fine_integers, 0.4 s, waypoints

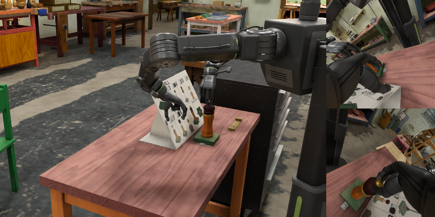R 398 105 184, 0 -1 -100, -65 76 -1, 17, tips 11 25 104, 20 54 106, 5 54 105, -8 34 51, -18 33 46. L 384 300 152, -10 -8 -99, 38 92 -11, 50, tips 12 -8 105, 20 -70 105, 5 -71 105, -8 -34 56, -18 -33 51. Base. Camera -707 1139 690, 77 -54 -34, -57 -82 4
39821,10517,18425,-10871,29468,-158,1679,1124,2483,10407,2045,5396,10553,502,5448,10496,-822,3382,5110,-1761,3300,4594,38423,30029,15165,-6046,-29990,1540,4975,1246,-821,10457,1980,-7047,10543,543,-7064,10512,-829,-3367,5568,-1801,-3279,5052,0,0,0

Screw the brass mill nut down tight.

39441,10418,18349,1942,31397,-66,188,1483,3973,10006,1922,4602,10260,502,4745,10296,-814,3475,4799,-1768,3402,4388,38412,29974,15180,-6047,-29991,1528,5023,1268,-779,10458,1981,-6984,10555,539,-7072,10500,-836,-3348,5529,-1784,-3281,5061,0,1,3
